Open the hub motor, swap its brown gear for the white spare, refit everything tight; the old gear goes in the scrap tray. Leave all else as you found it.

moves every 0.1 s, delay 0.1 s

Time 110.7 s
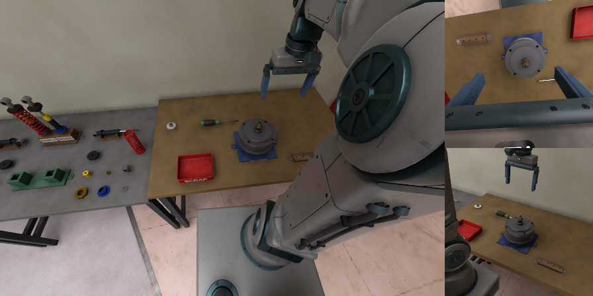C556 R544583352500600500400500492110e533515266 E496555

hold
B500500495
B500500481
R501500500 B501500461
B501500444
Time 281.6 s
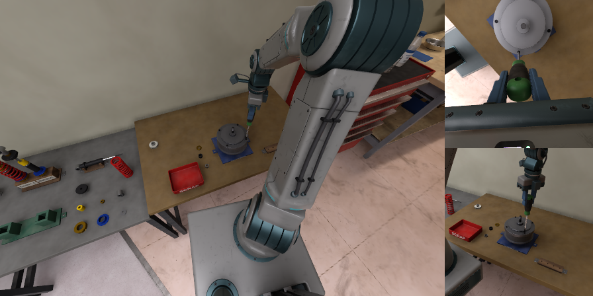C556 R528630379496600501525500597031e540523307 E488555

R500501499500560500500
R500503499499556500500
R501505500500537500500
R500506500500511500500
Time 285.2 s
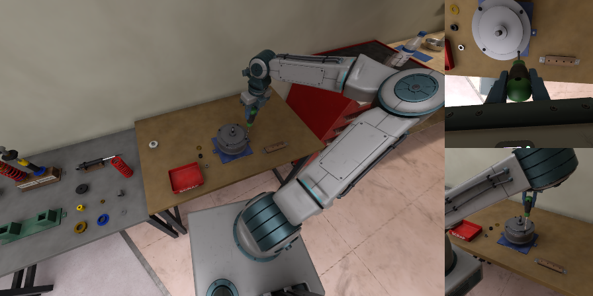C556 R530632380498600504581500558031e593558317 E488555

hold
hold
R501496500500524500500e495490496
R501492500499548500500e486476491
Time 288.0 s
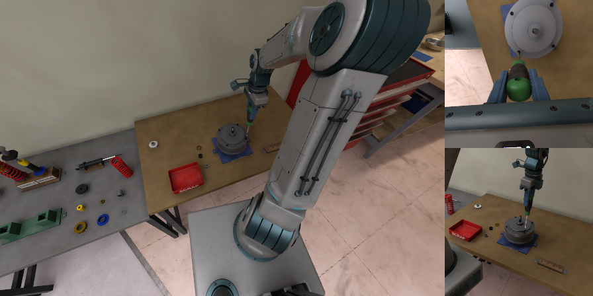C556 R528630379496600499481500598031e543524307 E488555

R500500500500561499500e490497496
R500500500500561499500
R500501500500560500500
R500502500500556500500
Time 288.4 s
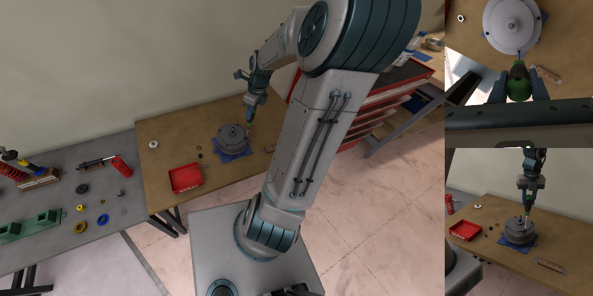C556 R528630379497600503562500578031e538523306 E488555

R501505499500536500500
R500506500500511500500
R500505500500479500500
R499502500500454501500
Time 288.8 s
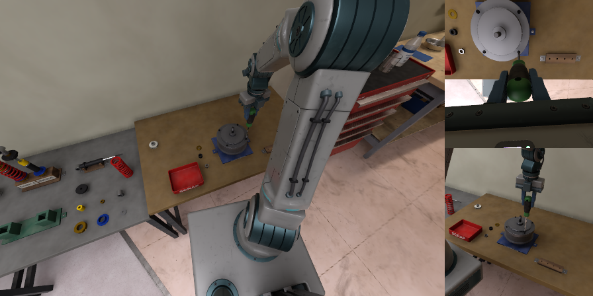C556 R529632379499600504587499549031e535523306 E488555

R499502500500441501500e516504504
R499502500500438501500
R499502500500438501500
R499502500500438500500
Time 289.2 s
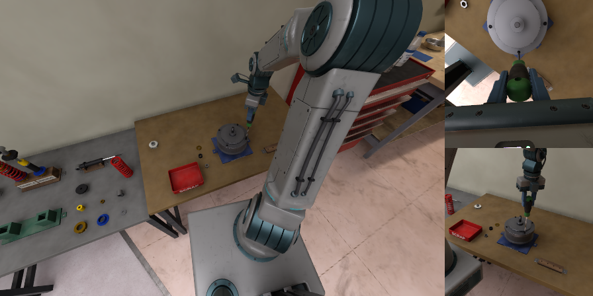C556 R529632379497600501524500597031e540523307 E488555

R499502500500438500500
R499502500500438501500e517505505
R500502500500439501500
R500502500500439501500
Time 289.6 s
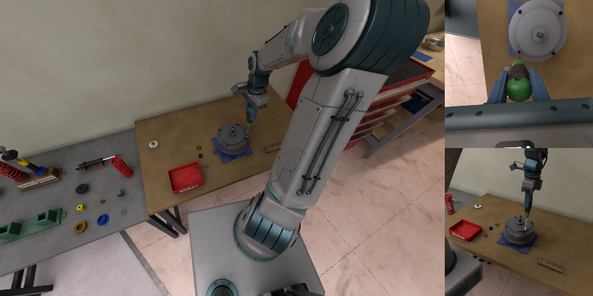C556 R528632379498600498442501581031e545525309 E488555

R500502500501438501500
R500502500501438501500e519506503
R501502500501438501500
R501502500500438501500
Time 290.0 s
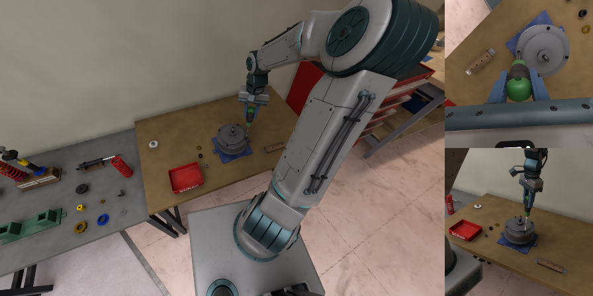C556 R529632379501600496400501509031e551527310 E488555

R501502500501438501500
R500502500501438501500e521509502
R500502500501438501500
R501502500500438501500
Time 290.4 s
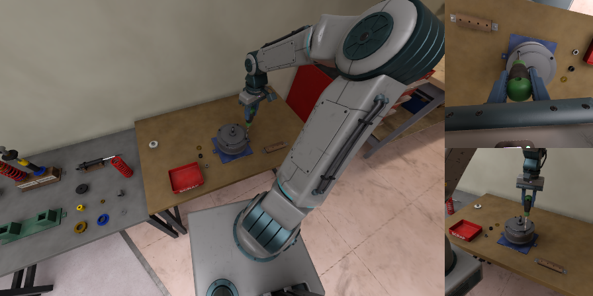C556 R529632379504600497429501429031e558529311 E488555

R501502501500439501500e527512502
R501502500501439501500
R501502500501438501500
R500502501501438501500e531520503
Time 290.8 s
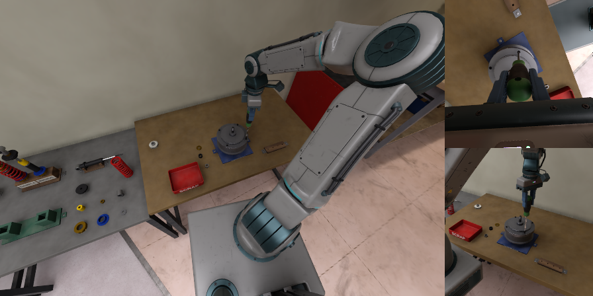C556 R529632379504600501507500400031e567534312 E488555

R500502501500438501500
R501502501500438501500
R501502501500438501500e532527506
R501502501501438501500
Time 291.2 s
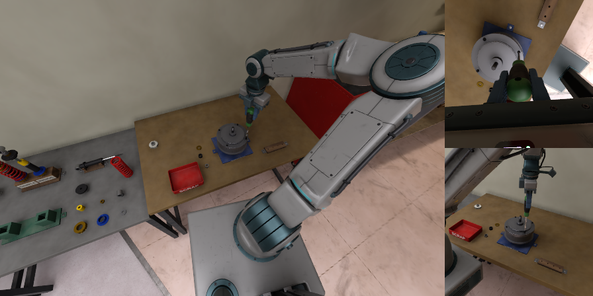C556 R530632379503600503581500442031e578541313 E488555

R501502501500438501500
R501502500501439501500e527532507
R500502500501439501500
R500502501501442501500
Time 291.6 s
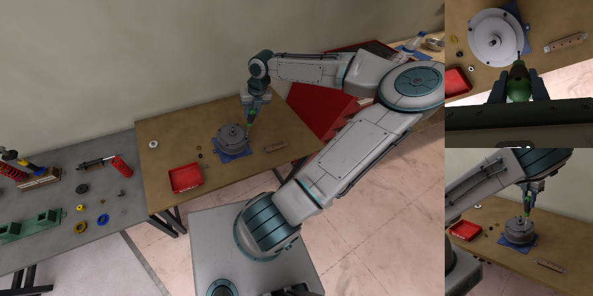C556 R530632380499600504597499524031e590553316 E488555

R501502501500462500500
hold
R501502500500497500500
hold
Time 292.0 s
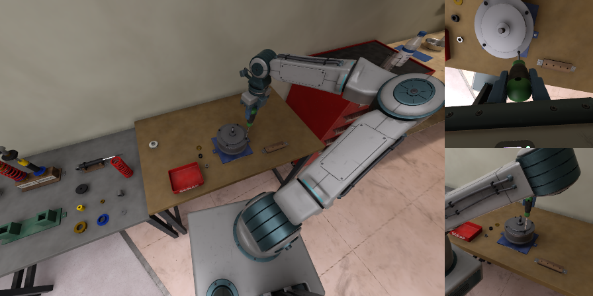C556 R530632380498600503578500563031e595561318 E488555

hold
R501496500500523500500e495490496
R500492500499547500500
R500492499499559500500
R499497499500560500500
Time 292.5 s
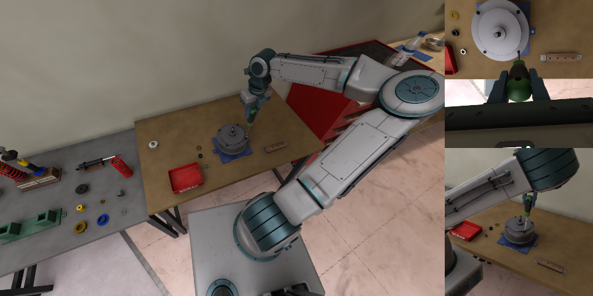C556 R530630380498600503593500536031e592556316 E488555

R500500500500561500500e475471492
R500500500499561500500
R500499499499560500500
R500499499499560500500e471477495
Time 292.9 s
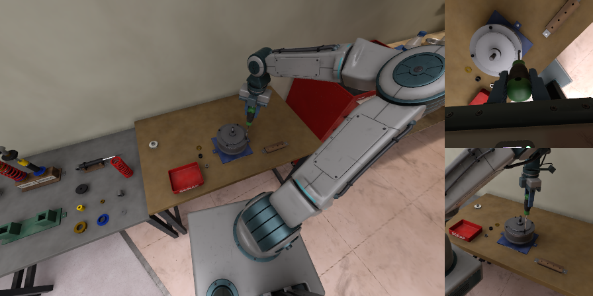C556 R529630379501600504588500452031e582544313 E488555

R500499499499561500500
R499500500499561500500
R499500500499560499500e473485498
R499500499499560499500
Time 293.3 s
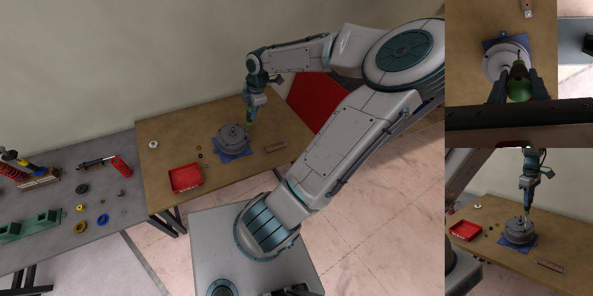C556 R529630379503600501520500402031e570535311 E488555

R500500500499560500500
R500499500500560500500e479490499
R499499500500560500500
R499500500499560500500
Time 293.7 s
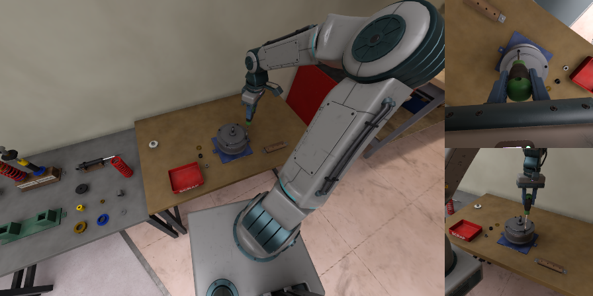C556 R529630379503600498438500421031e560530310 E488555

R499500500499560500500
R500500500499560500500e485495498
R500500500500561500500
R500500500500561500500
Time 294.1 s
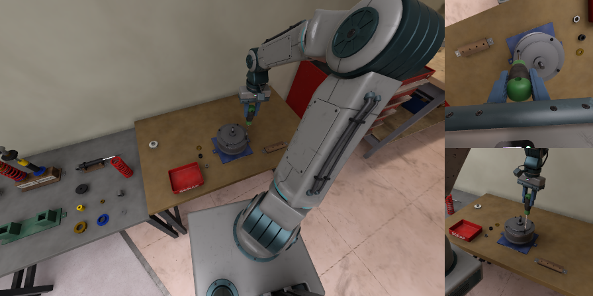C556 R529630379500600496400500496031e552527309 E488555

R499500500500560500500e487495497
R499499500499560500500
R501500500499560500500
R500500501500560500500
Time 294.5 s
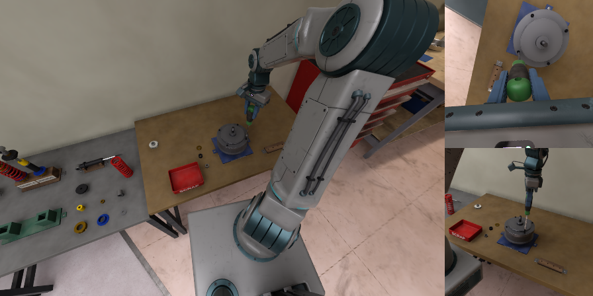C556 R528630379497600497432500574031e547525308 E488555

R500500500500560500500
R500499500500560500500e490497495
R500499500500560500500
R501500500499561500500
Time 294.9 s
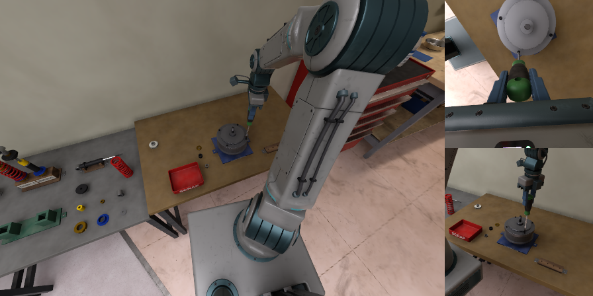C556 R528630379496600501512500599031e541523306 E488555

R500501500500561500500
R500503499500556500500
R500505499500536500500
R501506500500511500500
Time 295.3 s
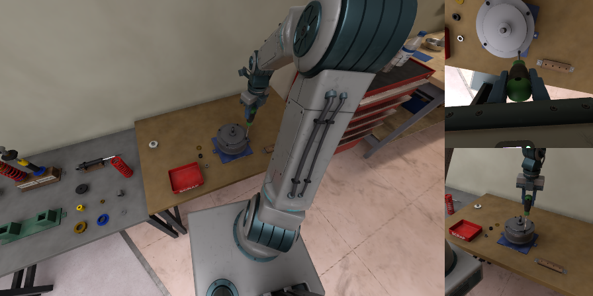C556 R528630379498600504582500557031e536522305 E488555

R500505500500478500500e508502505
R500505501500453500500e513503505
R500505501500440500500e515504506
R500505501501437500500e514505506
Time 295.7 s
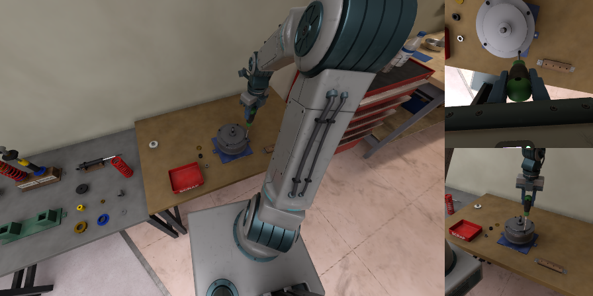C556 R528631379497600503570500572031e538523306 E488555

R500505500501437500500e514505505
R500505501501437500500e514505505
R500505501501437500500e515505506
R500505501501437501500
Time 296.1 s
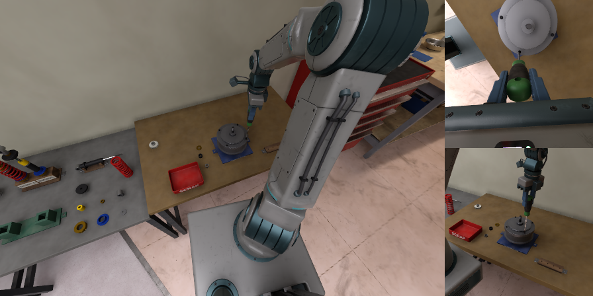C556 R528631379497600499490501599031e543524308 E488555

R500505501501437501500
R499505500501436501500
R499505500501436501500e518507504
R499505500501437502500e521508504
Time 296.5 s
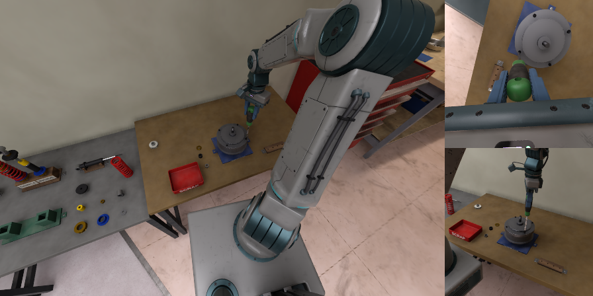C556 R529631379499600496417502555031e548526310 E488555

R500505500501437502500e521508504
R500505500501437502500e521508504
R499505500500437502500
R499505500500436502500
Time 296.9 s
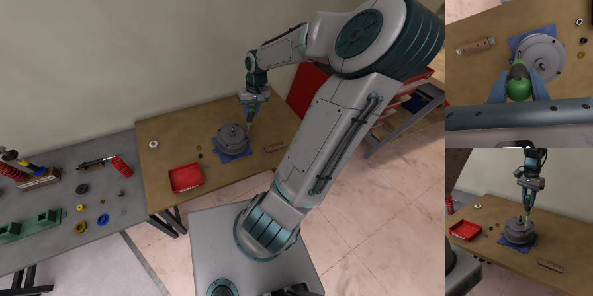C556 R529631379503600497404502471031e555528311 E488555

R500505500500436502500
R500505500500437502500e529515503
R501504501500437502500e532517504
R501502501500437501500e530517504
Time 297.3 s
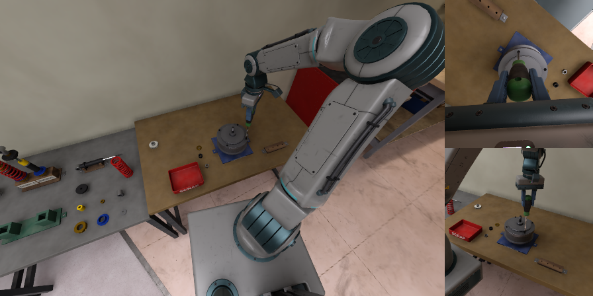C556 R529631379505600499463501407031e564532312 E488555

R500502501501438501500
R501502501501438501500
R501502501500438501500e533525504
R501502501500441501500
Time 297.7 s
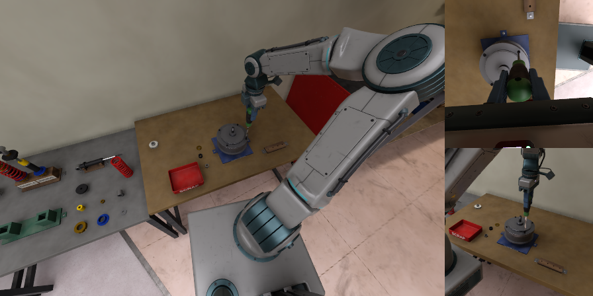C556 R529632379504600502548500412031e575539313 E488555

R501502501500462501500
R501502500500484501500
R500502500
hold
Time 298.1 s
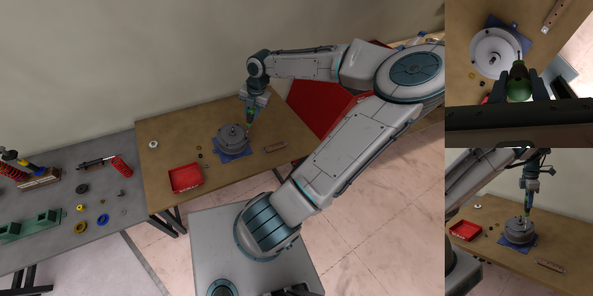C556 R530631380502600503587500451031e583546314 E488555

R500501500500502500500
R500496500500510500500
R499490500500521501500
R496486498499536501500
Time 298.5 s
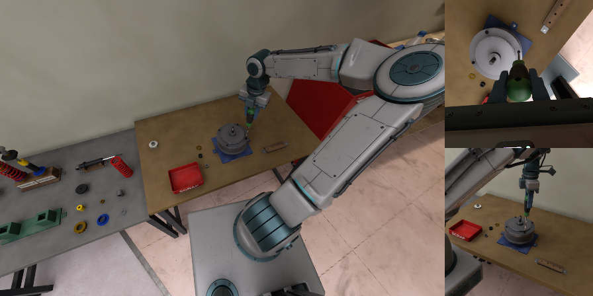C556 R530631379502600503584500446031e582545314 E488555

R494486496499549501500e476478492
R491489496499556501500
R489492495498557502500
R488493495499557502500
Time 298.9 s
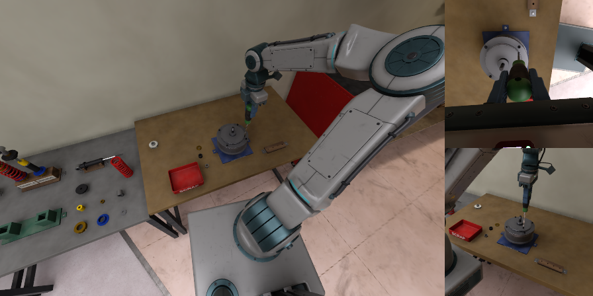C556 R527626378502600501536501407031e573536310 E488555

R488494495499557501500
R488496494499558501500e470483490
R488497494499558501500e472486491
R488498494499558500500e472488492
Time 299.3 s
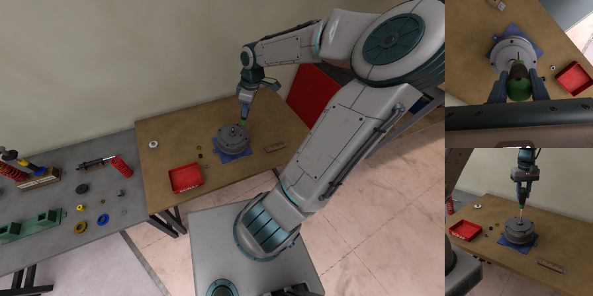C556 R522624376500600500456500410031e560528306 E488555

R487498494499557500500e472489493
R487499494499557500500e474491493
R487500495500558500500e477493494
R487501494499558500500e480495496
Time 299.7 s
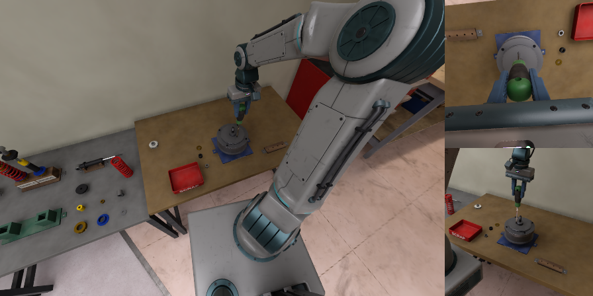C556 R517623373500600500404500472031e548523303 E488555

R487502494498557500500e483496497
R488503494498557500500e485497499
R488504494498557501500e487498499
R488505494498558502500e489498499
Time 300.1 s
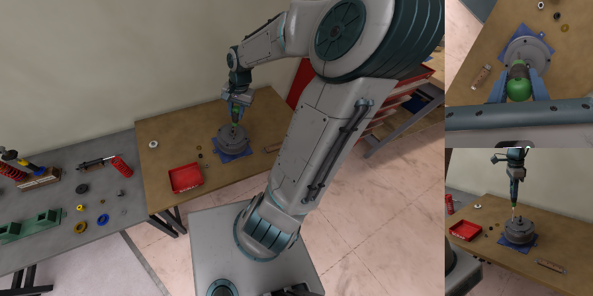C556 R512624371500600499414500551031e541521301 E488555

R489507495499557502500e490499499
R492510497499552501500
R496512498499544501500
R498508500500527500500
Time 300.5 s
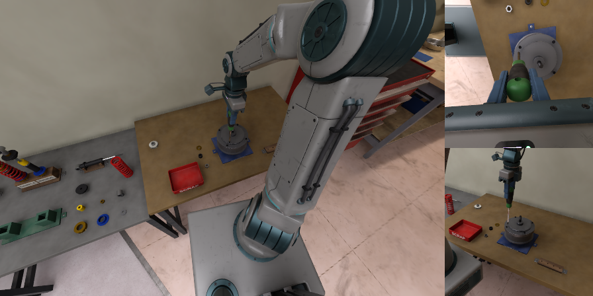C556 R507627369496600499476500597031e537521301 E488555

R500503500500510500500
hold
hold
R496502501500493500500
